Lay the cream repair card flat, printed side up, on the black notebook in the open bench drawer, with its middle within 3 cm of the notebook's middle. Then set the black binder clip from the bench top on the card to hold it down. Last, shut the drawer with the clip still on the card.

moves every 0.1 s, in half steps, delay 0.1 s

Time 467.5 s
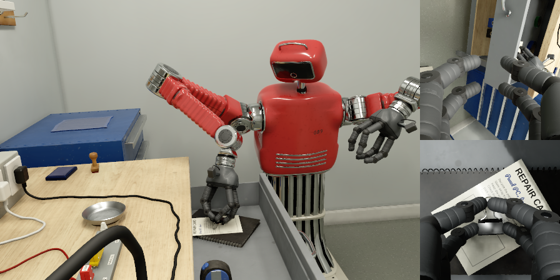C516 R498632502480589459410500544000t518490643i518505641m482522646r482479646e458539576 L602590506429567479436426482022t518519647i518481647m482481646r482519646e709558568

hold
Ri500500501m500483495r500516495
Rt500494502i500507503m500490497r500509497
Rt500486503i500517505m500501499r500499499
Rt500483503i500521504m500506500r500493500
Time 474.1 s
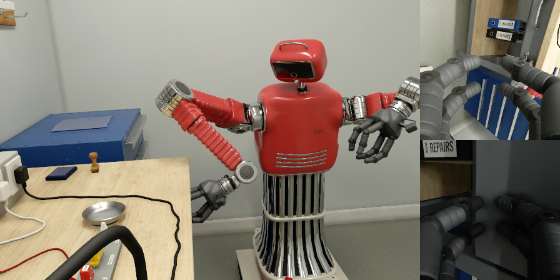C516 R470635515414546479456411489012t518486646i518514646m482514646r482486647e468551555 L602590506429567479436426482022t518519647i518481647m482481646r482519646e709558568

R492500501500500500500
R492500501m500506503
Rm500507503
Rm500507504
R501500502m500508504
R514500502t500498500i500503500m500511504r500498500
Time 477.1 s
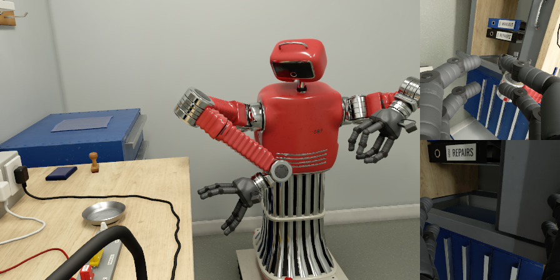C516 R496635517414546479456411489126t518426647i518574646m482574647r482426646e484556541 L602590506429567479436426482022t518519647i518481647m482481646r482519646e709558568

hold
hold
hold
hold
hold
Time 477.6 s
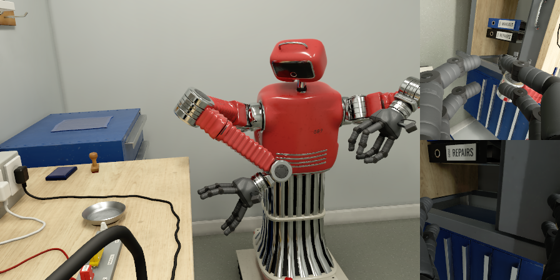C516 R496635517414546479456411489126t518426647i518574647m482574647r482426646e484556541 L602590506429567479436426482022t518519647i518481647m482481646r482519646e709558568

done
